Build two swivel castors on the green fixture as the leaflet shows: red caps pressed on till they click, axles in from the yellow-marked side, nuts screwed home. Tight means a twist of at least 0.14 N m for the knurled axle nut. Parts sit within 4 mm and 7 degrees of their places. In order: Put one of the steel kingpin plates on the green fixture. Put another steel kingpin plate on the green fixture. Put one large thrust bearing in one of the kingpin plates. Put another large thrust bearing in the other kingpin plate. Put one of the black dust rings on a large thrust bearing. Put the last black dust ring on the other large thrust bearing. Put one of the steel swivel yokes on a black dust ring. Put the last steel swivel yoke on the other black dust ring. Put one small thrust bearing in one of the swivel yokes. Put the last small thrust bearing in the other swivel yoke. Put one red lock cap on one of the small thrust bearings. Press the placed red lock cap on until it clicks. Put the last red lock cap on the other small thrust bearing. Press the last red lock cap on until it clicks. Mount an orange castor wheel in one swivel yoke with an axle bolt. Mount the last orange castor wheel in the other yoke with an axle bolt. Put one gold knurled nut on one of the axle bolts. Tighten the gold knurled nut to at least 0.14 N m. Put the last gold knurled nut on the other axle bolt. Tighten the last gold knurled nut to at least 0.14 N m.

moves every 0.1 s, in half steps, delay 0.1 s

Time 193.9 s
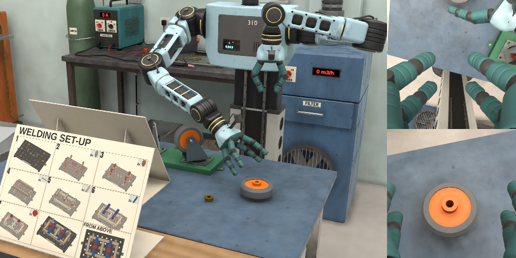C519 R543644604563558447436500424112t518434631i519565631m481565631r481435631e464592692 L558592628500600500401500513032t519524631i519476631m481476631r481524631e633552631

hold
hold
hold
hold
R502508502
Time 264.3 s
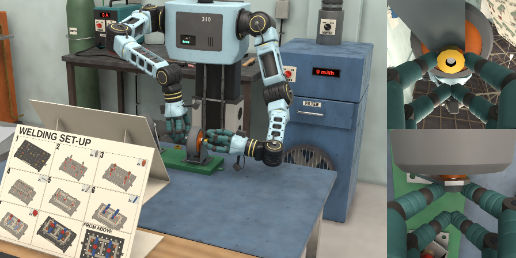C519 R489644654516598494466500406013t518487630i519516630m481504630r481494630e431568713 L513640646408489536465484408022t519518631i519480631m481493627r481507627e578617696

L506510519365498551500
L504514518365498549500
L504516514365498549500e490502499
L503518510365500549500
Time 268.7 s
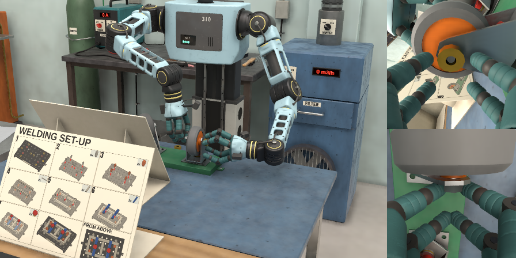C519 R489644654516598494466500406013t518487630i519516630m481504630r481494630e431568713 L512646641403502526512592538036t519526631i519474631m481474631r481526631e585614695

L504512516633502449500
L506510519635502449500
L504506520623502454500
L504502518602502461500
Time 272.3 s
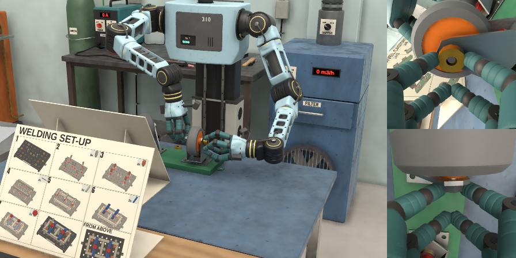C519 R489644654516598494466500406013t518487630i519516630m481504630r481494630e431568713 L512646641403503524511594532022t519519631i519481631m481494627r481506627e586614696

Ri499484494 L501476504365498547500
Ri499484494 L501478508365498547500
Ri499484494 L502480512365498549500e472510504
Ri499484494 L504482516365500547500e472508504
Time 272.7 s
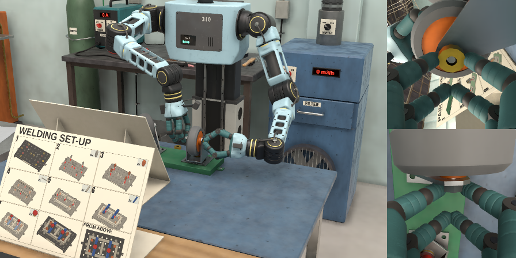C519 R489644654516598494466500406013t518487630i519516630m481504630r481494630e431568713 L512642642403495524485589456022t519519631i519481631m481494627r481506627e583616698

Ri499484494 L504484520365500547500
Ri499484493 L505488522365498547500
Ri499484493 L505494524363498550500
Ri499484494 L505498524363498550500
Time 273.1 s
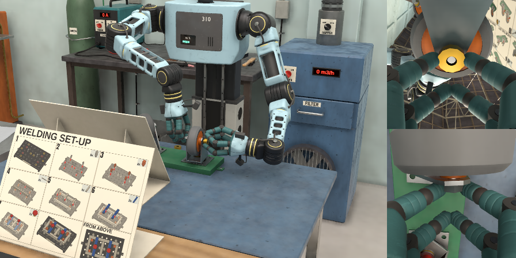C519 R489644654516598494466500406013t518487630i519516630m481504630r481494630e431568713 L513640644405490530469526409021t519519631i519481631m481494627r481506627e580618698

Ri499484494 L507502523363500548500
Ri499484494 L505506522365498547500
Ri499484494 L504510520365498547500
Ri498484494 L504512518365498547500e486502498
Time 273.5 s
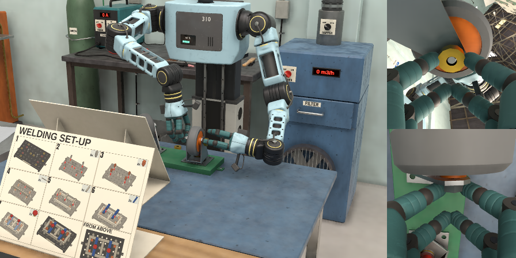C519 R489644654516598494466500406013t518487630i519516630m481504630r481494630e431568713 L514641648407491537474446420021t519519631i519481631m481494627r481506627e578618698

Ri498484494 L504516514365500547500e485502496
Ri498484494 L501518510365500547500
Ri498484494 L499520506363500548500
Ri498484494 L498520502363498548500
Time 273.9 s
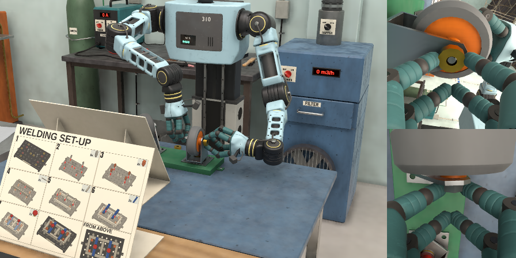C519 R489644654516598494466500406013t518487630i519516630m481504630r481494630e431568713 L514644650409497541496402483021t519519631i519481631m481494627r481506627e576618698

Ri498484494 L498518498363498548500
Ri498484494 L495516495369498547500
Ri498484494 L495512493386500541500
Ri498484494 L495508495409500532500t500492497i500513495m500504498r500496498
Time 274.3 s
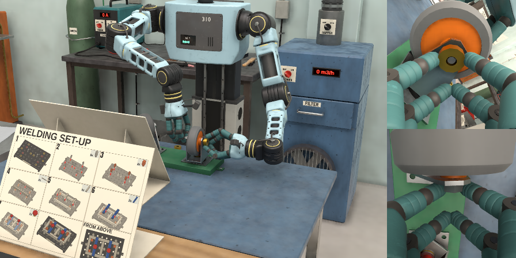C519 R489644654516598494466500406013t518487630i519516630m481504630r481494630e431568713 L514647649408504540521420556021t519519631i519481631m481494627r481506627e576619699

Ri498484494 L498504496442500519500t500497499i500505498m500501499r500499499
Ri498484494 Lt500501500i500499500m500499500r500501500
Ri498484494 Lt500503500i500497500m500497500r500503500
Ri498484494 Lt500505500i500495500m500495500r500505500
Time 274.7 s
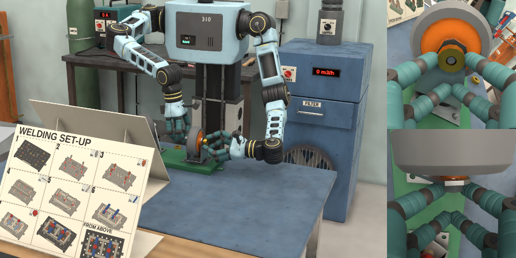C519 R489644654516598494466500406013t518487630i519516630m481504630r481494630e431568713 L514648648408507538528445579025t519520631i519479631m481493627r481507627e576619699

Ri498484494 Lt500508500i500493500m500486502r500514502
Ri498483493 Lt500506500i500495500m500485503r500515503
Ri498483493 Lt500502500i500498500m500487503r500513503
Ri498483493 Lm500492502r500508502
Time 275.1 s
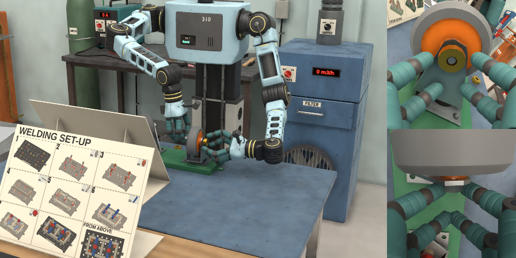C519 R489644654516598494466500406013t518487630i519516631m481504630r481494630e431568713 L514648648408507538528445579038t519527631i519473631m481481629r481519629e576619699

Ri498483493 L501498504512500497500r500505501e492500497
Ri498483493 L503496508533500488500m500497501
Rt501510496i498483493 L505492509562500478500
Ri498483493 L505486511594502466500
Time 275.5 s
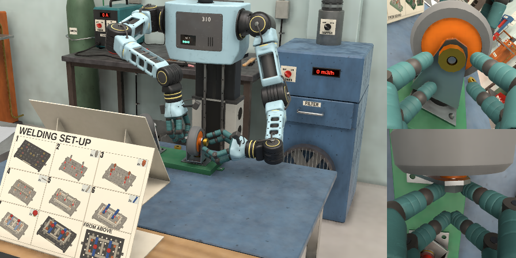C519 R489644654516598494466500406013t518487630i519516631m481504630r481494630e431568713 L514648648408506538527440575037t519526631i519474631m481475631r481525631e576619699

Ri498483493 L505482511618502459500
Ri498483493 L503478510629502455500e497496494
Ri498483493 L501478506633502453500
Ri498483493 L498476502635502453500
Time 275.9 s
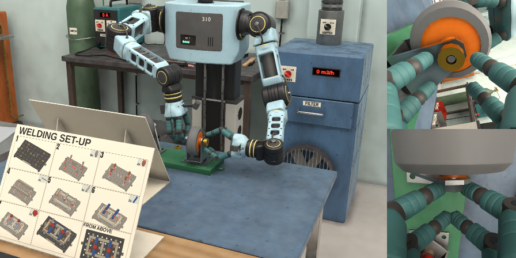C519 R489644654516598494466500406013t519487630i519516631m481504630r481494630e431568713 L515645649409500541507402517037t519526631i519474631m481474631r481526631e577618698

Ri498483493 L498478498635502451500
Ri498483493 L497478494635502451500
Ri499483493 L497482492635502451500
Ri499483493 L495484489635500453500e502500502
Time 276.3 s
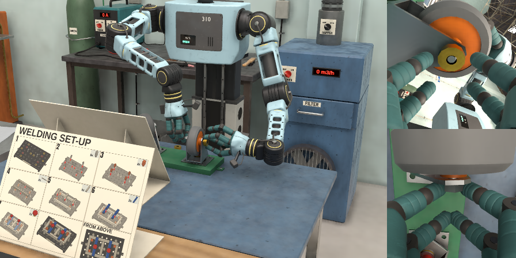C519 R489644654516598494466500406013t519487630i519516631m481504630r481494630e431568713 L515642649408493540481420443037t519526631i519474631m481474631r481526631e577618698

Ri499483493 L494488487635500453500e502500502
L492492485635500453500e504500501
L492496483635502453500e508498499
L492500483635502453500e510496497
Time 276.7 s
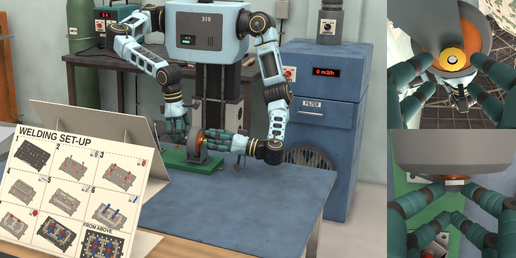C519 R489644654516598494466500406013t519487630i519516631m481504630r481494630e431568713 L514640646406490533468490406037t519526631i519474631m481474631r481526631e578618698

L494504483635502453500
L494508485635500451500
L495512489635500451500
L495516493635500453500
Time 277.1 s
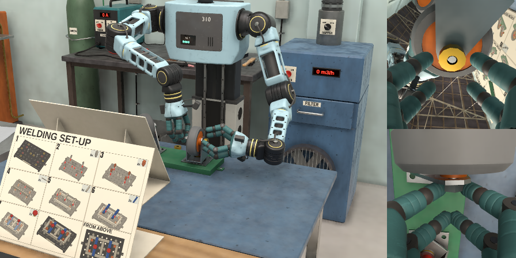C519 R489644654516598494466500406013t519487630i519516631m481504630r481494630e431568713 L512641642404492526476567430037t519526631i519474631m481474631r481526631e580617698

L497516494635500453500
L500520498635500453500e513490490
L500518502635502453500e511490489
L501520506635502453500
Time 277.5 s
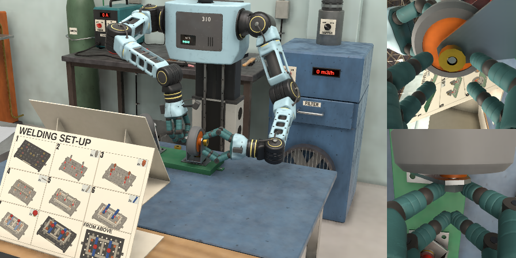C519 R489644654516598494466500406013t519487630i519516631m481504630r481494630e431568713 L512644641403499523499600499037t519526631i519474631m481474631r481526631e584616697

L501518510635502453500
L504516514635502451500
L506512517635500451500
L506508519635500451500
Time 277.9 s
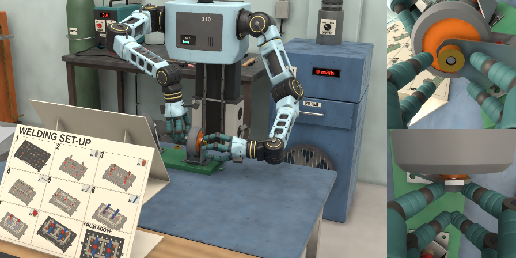C519 R489644654516598494466500406013t519487630i519516631m481504630r481494630e431568713 L513648642404506527524568569037t519526631i519474631m481474631r481526631e586613695

L504504520623500456500
L502502518602502463500e498492488
L500500514571502475500
hold
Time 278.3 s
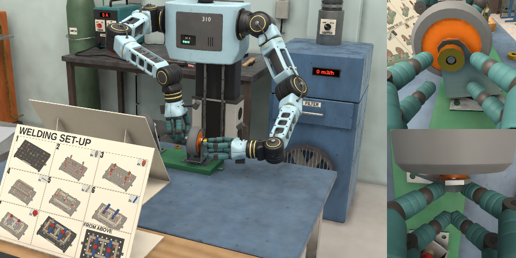C519 R489644654516598494466500406013t519487630i519516631m481504630r481494630e431568713 L513649645406509533533503594037t519526631i519474631m481474631r481526631e589611693

L499498506515500494500
hold
hold
L499498504500500500500
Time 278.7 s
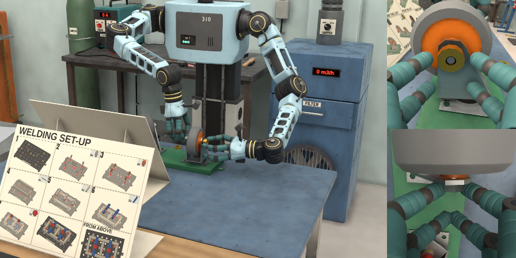C519 R489644654516598494466500406013t519487630i519516631m481504630r481494630e431568713 L513649646406509534533491594037t519526631i519474631m481474631r481526631e589611692

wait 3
Lt500495500i500506500m500506500r500495500
L498500502t500489500i500512500m500512500r500489500
Lt500489500i500512500m500512500r500489500
Lt500489500i500512500m500511500r500489500
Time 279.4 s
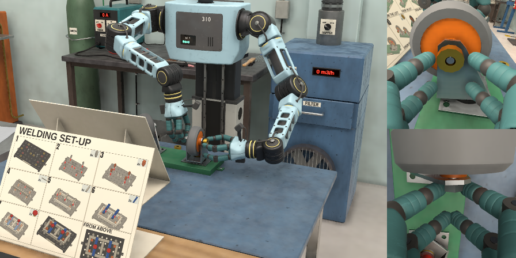C519 R489644654516598494466500406013t519487630i519516631m481504630r481494630e431568713 L513649646406509534533490594028t519522631i519478631m481478631r481522631e589611693

L498498502500500498500t500499499i500504498m500502498r500499499
Lt500496497i500511495m500506496r500495497
Lt500492496i500518492m500510494r500491495
Lt500491496i500517493
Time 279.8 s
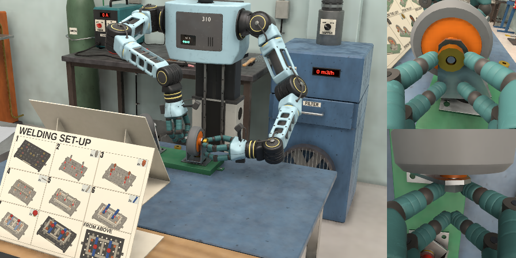C519 R489644654516598494466500406013t519487630i519516631m481504630r481494630e431568713 L513649646406509534533490594022t519519631i519481632m481487630r481514630e589611692

Lt500489496i500517493m500509496r500491496
Lm500505498r500495498
Lm500504499
Lt500489497
hold
Rt499510496i501483493
Ri501483493
Ri501483493
Ri501483493
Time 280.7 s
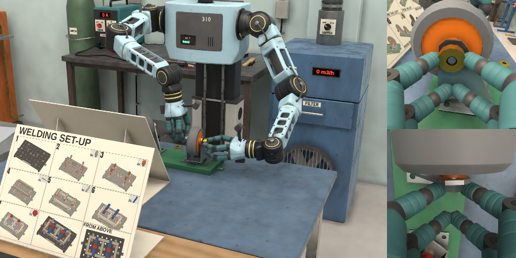C519 R489644654516598494466500406013t519487630i519516631m481504630r481494630e431568713 L513649646406509534533490594020t519518631i519482631m481495627r481507627e589611692

Ri501483492 L500498500488500503500
Ri501483492 L498498498467500512500
Ri501483493 L495498495436498522500
Ri501483493 L495496489404498534500
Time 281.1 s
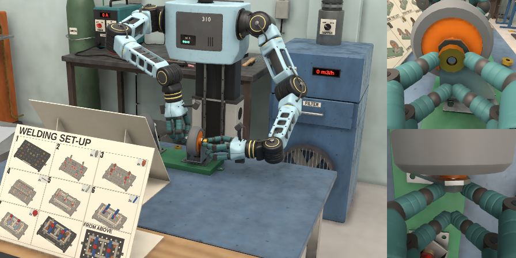C519 R489644654516598494466500406013t518487630i519516630m481504630r481494630e431568713 L513649645406509533533501594020t519519631i519482631m481495627r481507627e589611693

Ri501484494 L494492487382498541500
Ri501484494 L494488487371500545500
Ri501484494 L494484487365500545500
Ri501483494 L495480491363500548500e477516513
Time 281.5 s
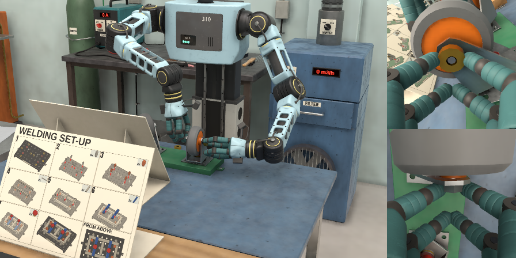C519 R489644654516598494466500406013t518487630i519516630m481504630r481494630e431568713 L512648643404507527525565572020t519518631i519482631m481495627r481507627e588613695

Ri501483493 L495478495363498548500
Ri501483493 L498478498365498547500
L500478502365498547500
L501478506365500547500
